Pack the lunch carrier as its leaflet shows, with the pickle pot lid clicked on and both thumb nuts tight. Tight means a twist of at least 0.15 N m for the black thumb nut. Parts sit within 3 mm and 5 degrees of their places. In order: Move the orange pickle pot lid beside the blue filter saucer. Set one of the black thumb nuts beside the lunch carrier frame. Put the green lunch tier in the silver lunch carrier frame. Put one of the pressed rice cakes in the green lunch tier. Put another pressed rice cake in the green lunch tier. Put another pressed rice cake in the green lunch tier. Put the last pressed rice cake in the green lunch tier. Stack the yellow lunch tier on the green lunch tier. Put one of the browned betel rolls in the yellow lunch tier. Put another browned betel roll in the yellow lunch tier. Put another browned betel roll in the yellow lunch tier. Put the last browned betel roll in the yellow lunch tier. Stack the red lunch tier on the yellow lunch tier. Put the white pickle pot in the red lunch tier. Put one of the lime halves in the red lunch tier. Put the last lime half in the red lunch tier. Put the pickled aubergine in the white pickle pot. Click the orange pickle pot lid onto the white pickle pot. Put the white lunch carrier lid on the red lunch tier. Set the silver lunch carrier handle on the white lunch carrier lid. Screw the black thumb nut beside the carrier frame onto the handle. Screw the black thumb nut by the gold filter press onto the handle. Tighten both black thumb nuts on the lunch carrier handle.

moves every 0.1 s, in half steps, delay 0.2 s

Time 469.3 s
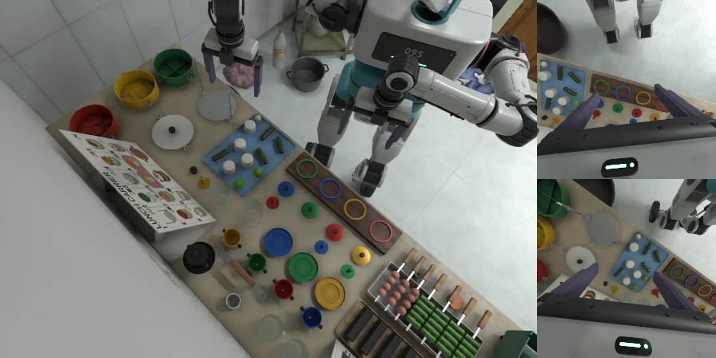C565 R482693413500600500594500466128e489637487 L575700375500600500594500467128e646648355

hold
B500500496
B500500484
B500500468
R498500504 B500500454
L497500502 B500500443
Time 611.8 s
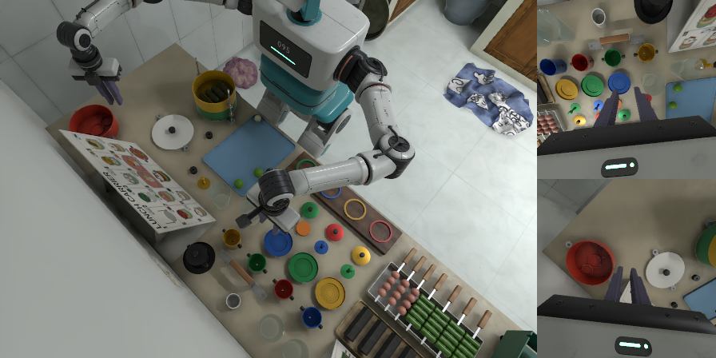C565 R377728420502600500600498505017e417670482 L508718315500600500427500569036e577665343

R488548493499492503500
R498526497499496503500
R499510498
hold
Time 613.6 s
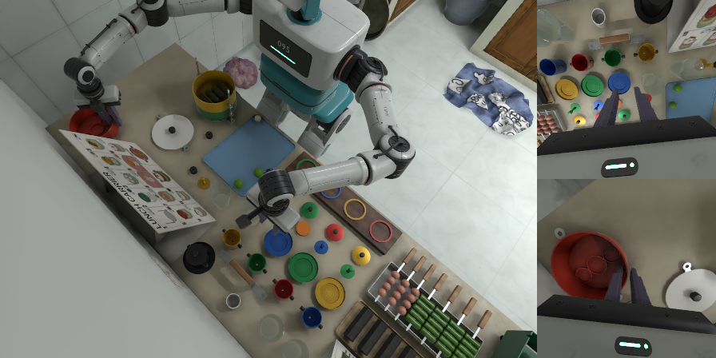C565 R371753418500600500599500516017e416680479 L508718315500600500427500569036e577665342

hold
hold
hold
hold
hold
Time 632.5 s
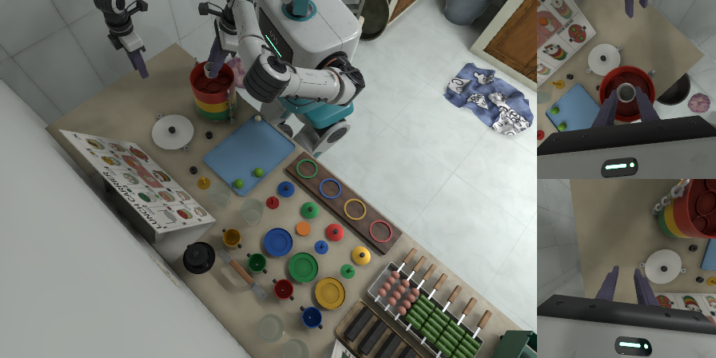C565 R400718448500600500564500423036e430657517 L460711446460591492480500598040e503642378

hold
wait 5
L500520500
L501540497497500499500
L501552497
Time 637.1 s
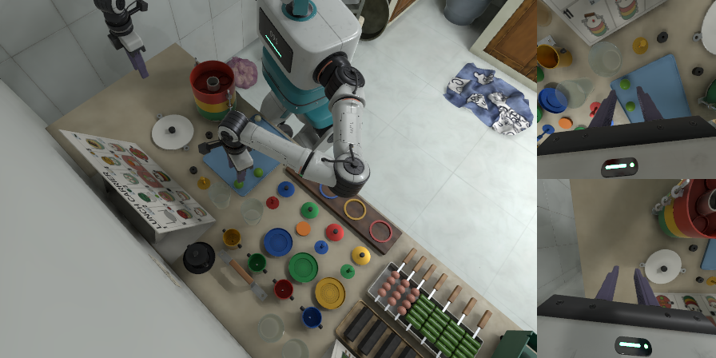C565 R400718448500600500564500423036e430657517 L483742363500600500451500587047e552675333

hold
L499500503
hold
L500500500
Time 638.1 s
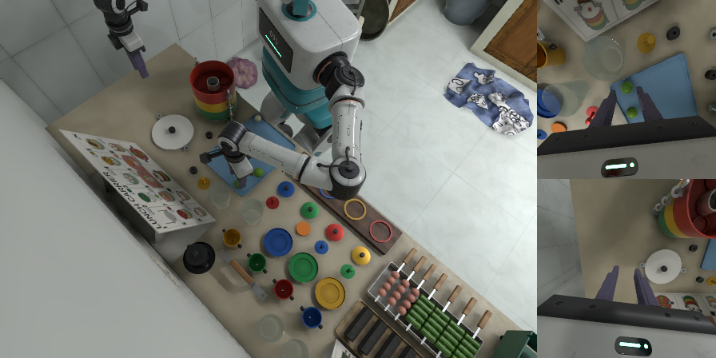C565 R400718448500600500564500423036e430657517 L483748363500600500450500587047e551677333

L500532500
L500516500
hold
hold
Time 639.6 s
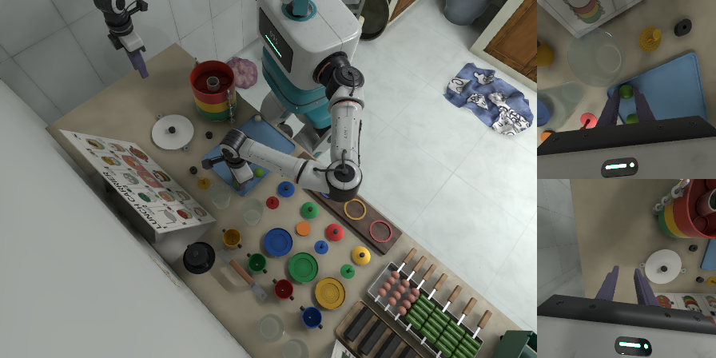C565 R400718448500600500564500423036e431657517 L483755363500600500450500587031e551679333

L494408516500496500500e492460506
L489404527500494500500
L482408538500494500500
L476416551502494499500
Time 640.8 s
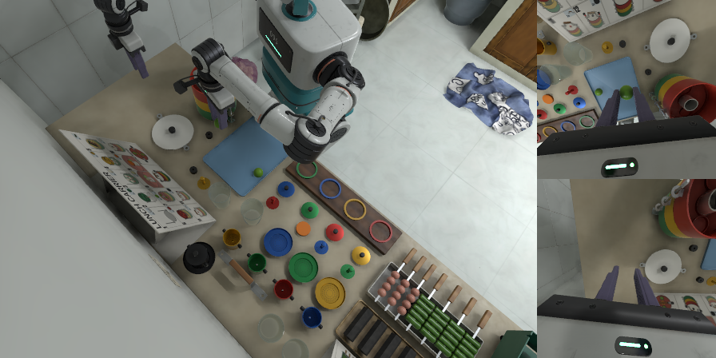C565 R400718448500600500564500423036e431657517 L468710400500600499440501580031e522653350

L459490594501494502500
L459494594
L459498594501496502500
L461506590501494502500
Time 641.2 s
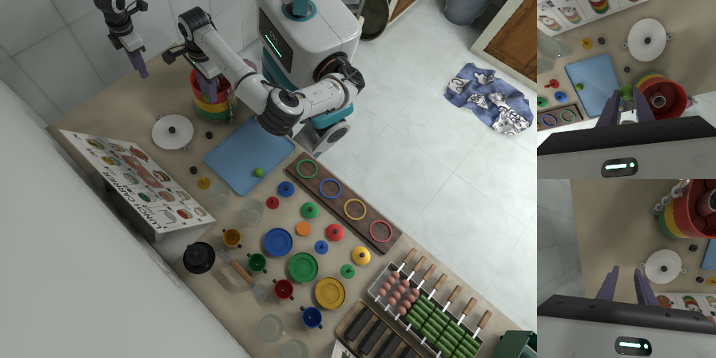C565 R400718448500600500564500423036e431657517 L459707420501600500437501577031e507649365

L465516581501494502500
L478530550
L492536520
L498524501
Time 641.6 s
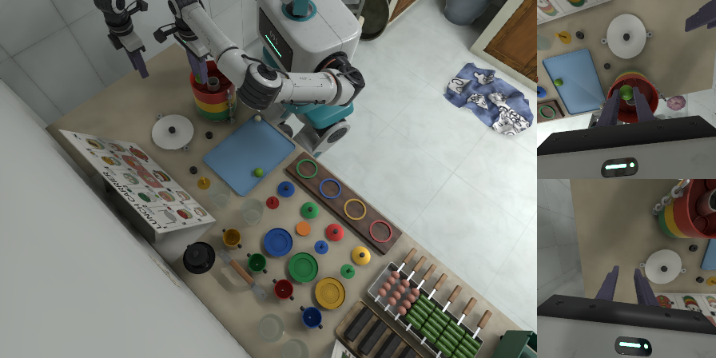C565 R400718448500600500564500423036e431657517 L451711437500600499434501575031e498649379

hold
L500500500
hold
hold
hold
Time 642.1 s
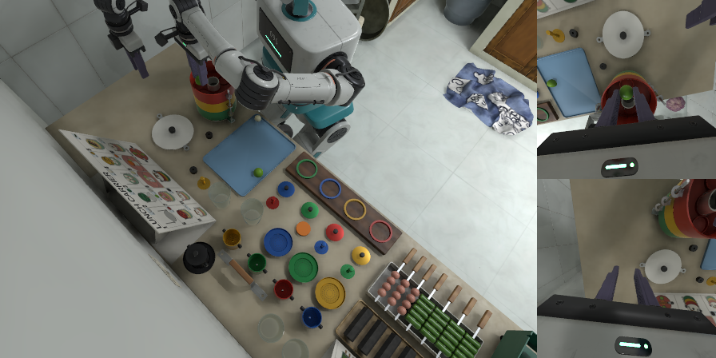C565 R400718448500600500564500423036e431657517 L451714438500600500434500575031e498651379

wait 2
L500520500
L500540500499500498500
L499552498
L500554500
L500544500
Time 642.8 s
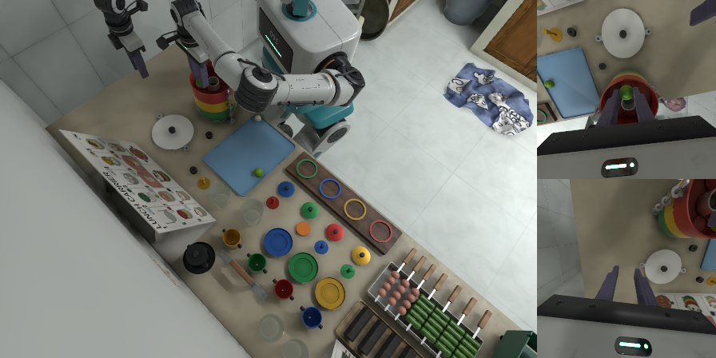C565 R400718448500600500564500423036e431657517 L451719438501600500434501575031e496654378

L500530500
L500522500
L500518500
hold
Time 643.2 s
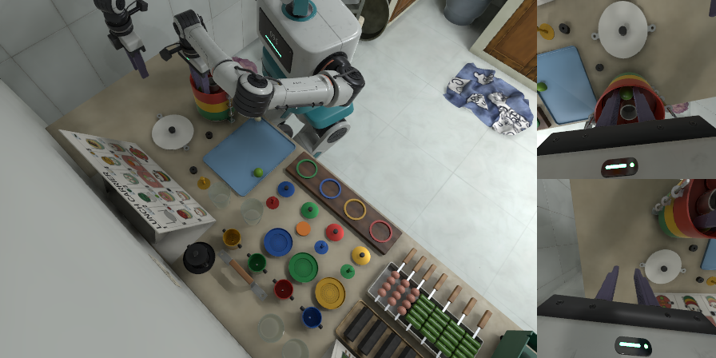C565 R400718448500600500564500423036e431657517 L451728438501600500434501575031e495657377

L500502500500500500508
hold
hold
hold
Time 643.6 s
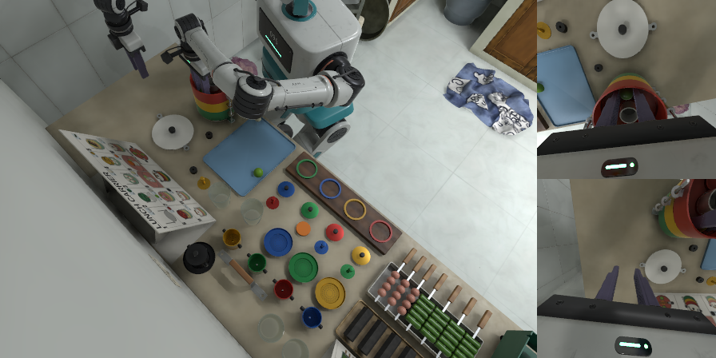C565 R400718448500600500564500423036e431657517 L451730438501600499434501575031e495658377

hold
hold
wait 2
L500472500
L502442499500500500508
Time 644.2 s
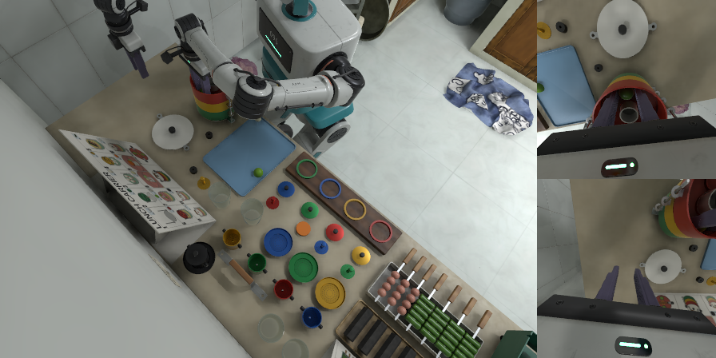C565 R400718448500600500564500423036e431657517 L451730438501600499434501575039e495658377

L504422492
L514418481
L535444455
L556476429
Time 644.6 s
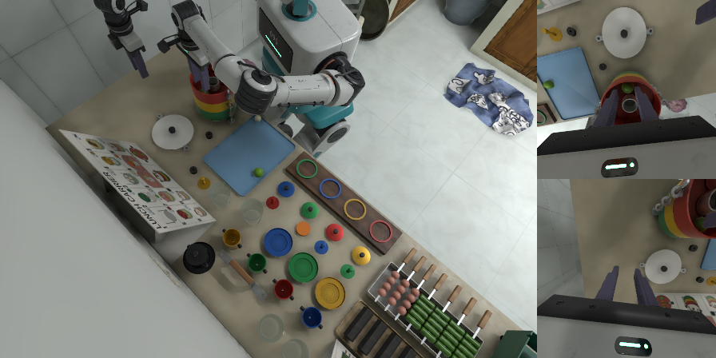C565 R400718448500600500564500423036e431657517 L452714436500600500434500575044e498651377

L563494418
L564500415500502500500
L565502417
L566504415
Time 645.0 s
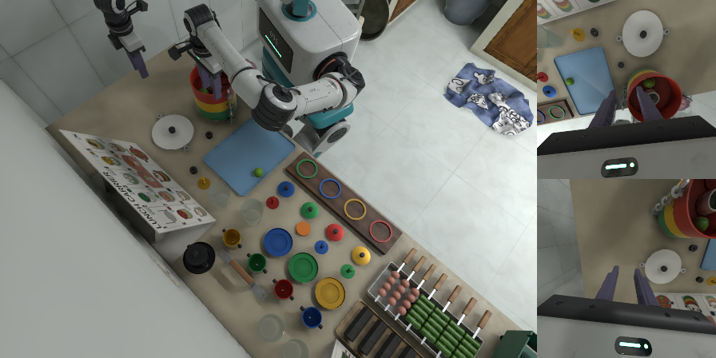C565 R400718448500600500564500423036e431657517 L466711419499600500434500575047e512650359

L566508415e582514436
L565514417e586520441
L563520418e586530446
L561530419501502497500e589536453
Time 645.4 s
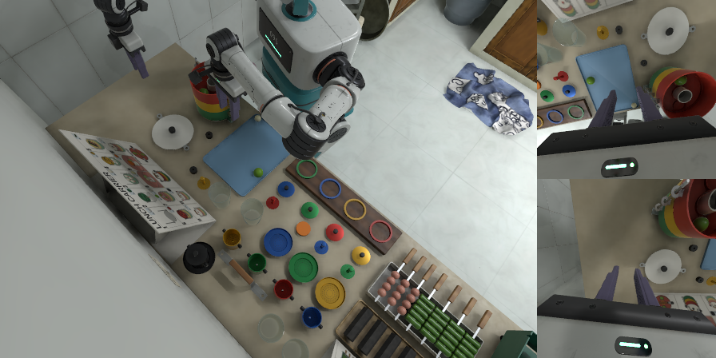C565 R400718448500600500564500423036e430657517 L480713400499600500435499576047e530654344

L559542423
L555552428
L547566438
L539580450
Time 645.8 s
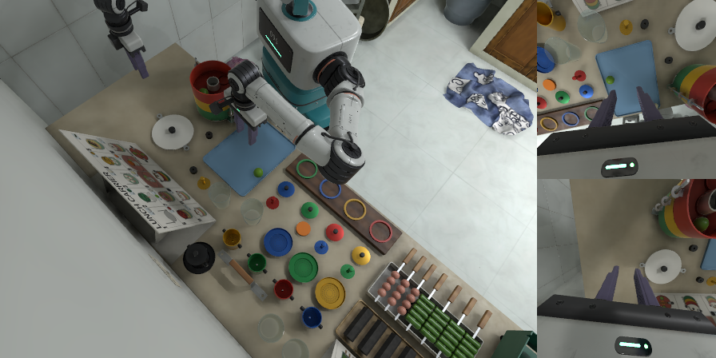C565 R400718448500600500564500423036e430657517 L493722383500600501435499576047e551664335

L527588465497502499500
L516590477
L508574490
L502552499
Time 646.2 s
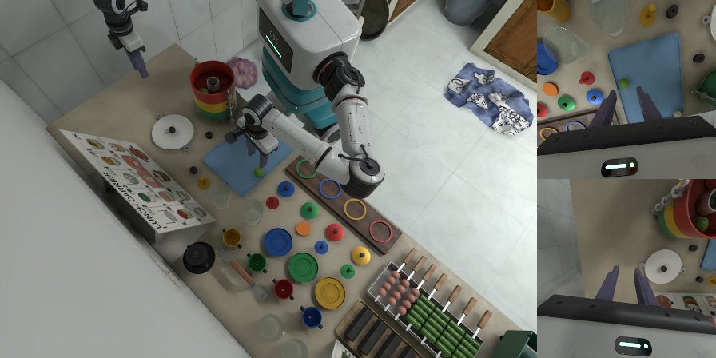C565 R400718448500600500564500423036e430657517 L499741375500600500436500577047e561675332

L500526500
hold
hold
hold
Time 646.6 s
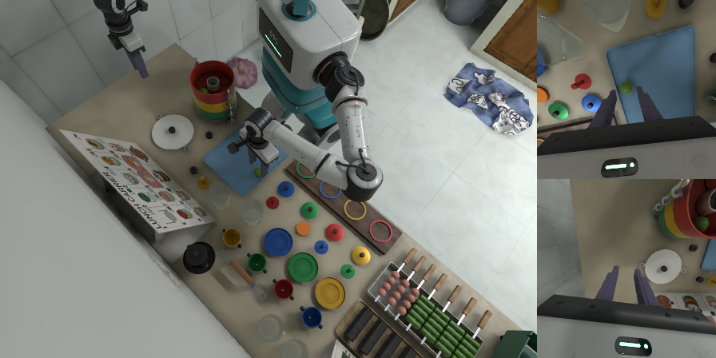C565 R400718448500600500564500423036e430657517 L500748374500600500436500577047e562677332

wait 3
L500522500
L500544500e499508498
L500544500
L498530501
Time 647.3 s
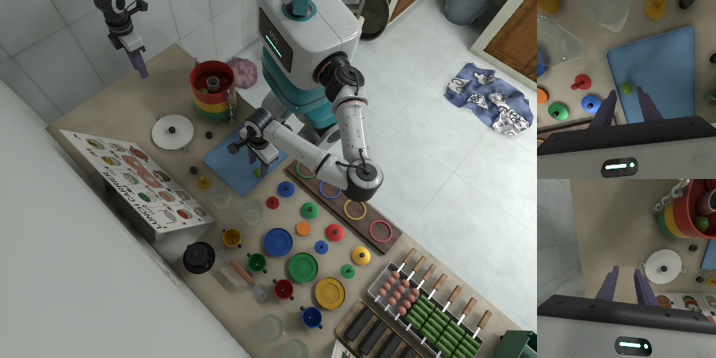C565 R400718448500600500564500423036e430657517 L500751374500600500436500577047e561678332

L500516500
hold
L500500500
L501500502500500500481
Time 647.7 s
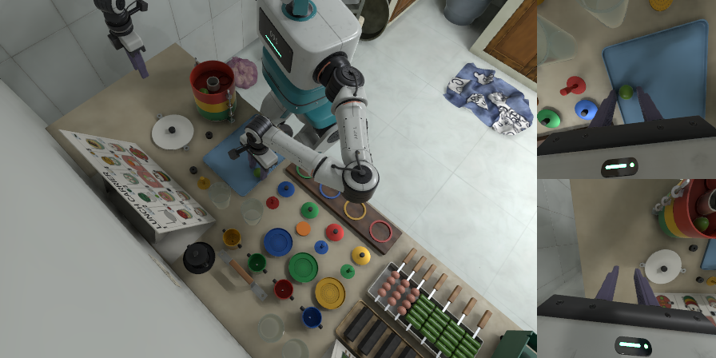C565 R400718448500600500564500423036e430657517 L500757374500600500436500577047e561680332

hold
L500500500
hold
hold
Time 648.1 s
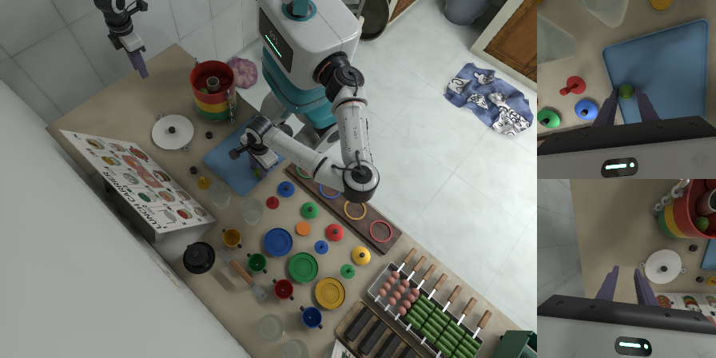C565 R400718448500600500564500423036e430657517 L500757374500600500436500577032e561680332

hold
L500472500
L498442501
L494418509
L493406519
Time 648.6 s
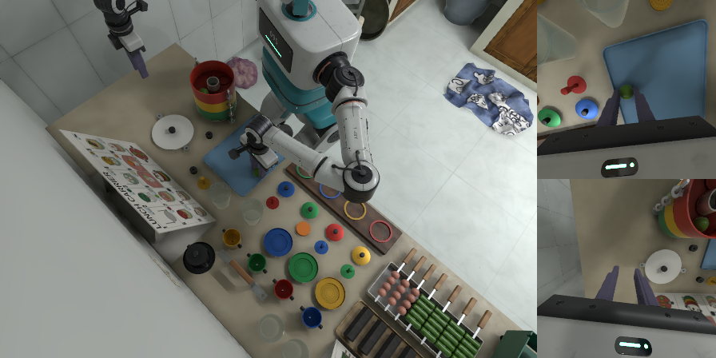C565 R400718448500600500564500423036e430657517 L500753374500600500436500577031e561678332

L488404529502498499500e469454508
L483408543e454448511
L477416556e439448516
L473428568e427446524
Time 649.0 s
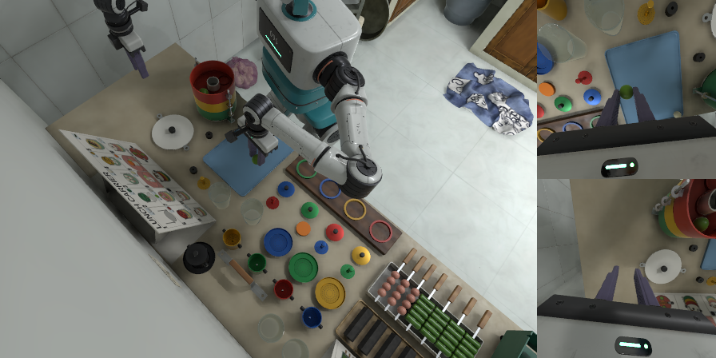C565 R400718448500600500564500423036e430657517 L498732379500600500435500576031e555668334

L468440579e420448531
L466448582e418448539
L465458588500498500500
L462466592
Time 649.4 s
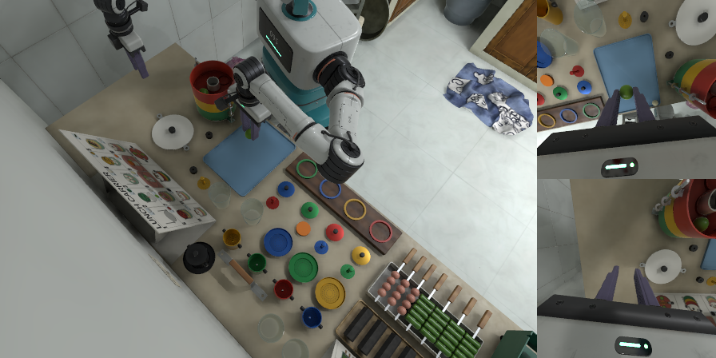C565 R400718448500600500564500423036e430657517 L491717395500600500435500576031e538656340

L462474595
L460480596
L460486596
L460490596
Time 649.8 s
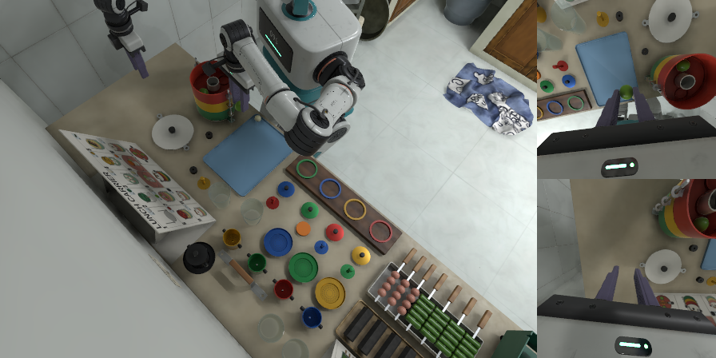C565 R400718448500600500564500423036e430657517 L483710416501600499434501575031e520647354

L461494597
L461498597
L461502593501498502500
L464510584
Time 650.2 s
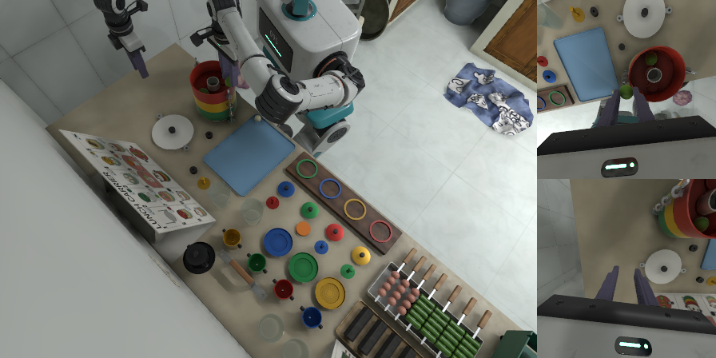C565 R400718448500600500564500423036e430657517 L474708437501600499434501576031e505643373

L476526554
L488534522
L496524505
hold
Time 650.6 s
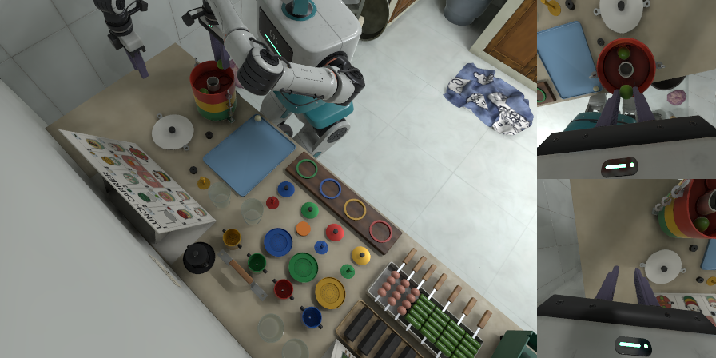C565 R400718448500600500564500423036e430657517 L468711453501600499434501575031e498644385

hold
hold
hold
hold
hold
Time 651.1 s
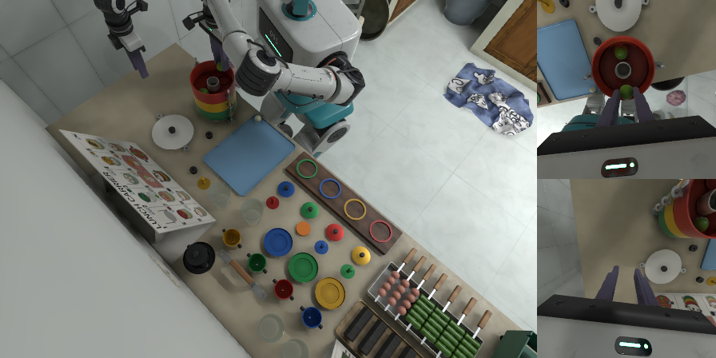C565 R400718448500600500564500423036e430657517 L468713453500600500434500575031e498645384

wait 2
L502520499
L502540499
L502550499
L500552500
L500544500
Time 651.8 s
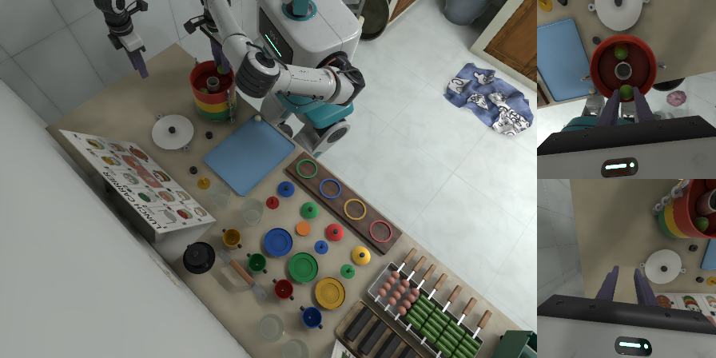C565 R400718448500600500564500423036e430657517 L468719453500600500434500575031e497648384

L500532500
L500522500
L500518500
L500510500
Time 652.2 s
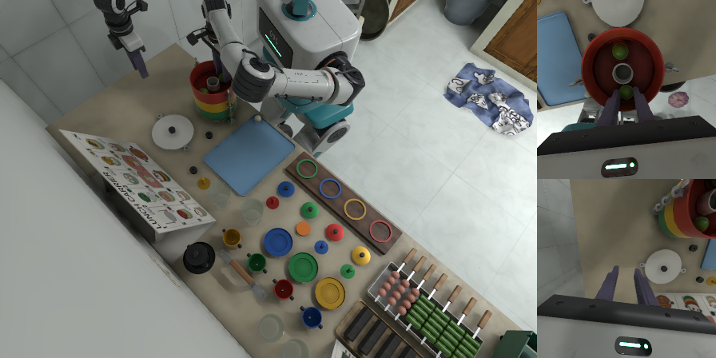C565 R400718448500600500564500423036e430657517 L468728453500600500434500575031e495651384

L500502500500500500508
hold
hold
hold
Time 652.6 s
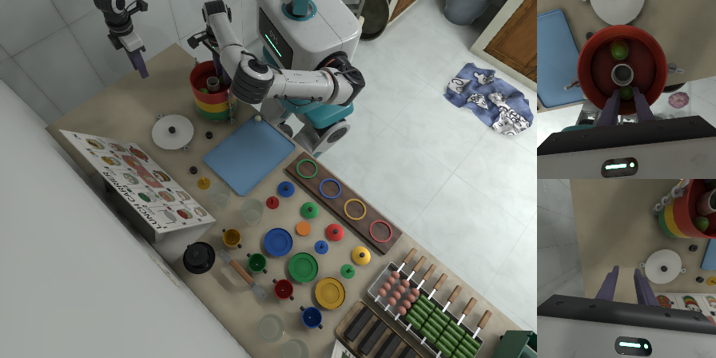C565 R400718448500600500564500423036e430657517 L468730453500600500434500575031e495651384

hold
hold
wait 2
L500472500
L502442499500500500497
